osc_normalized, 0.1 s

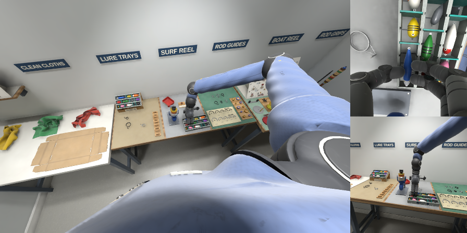R 643 -282 31, -1 1 -100, -100 4 1, 10, tips 0 -19 159, 15 14 161, -15 14 161. Head -15 56. Camera 126 -26 936, 54 -14 -83, -26 -97 0

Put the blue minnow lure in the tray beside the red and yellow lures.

[0.000, 0.000, 0.000, 0.000, 0.000, 0.000, 1.00, 0.000, -0.023, 0.009, 0.000, 0.017, 0.007, 0.000, 0.020, 0.007, 0.000, 0.000]
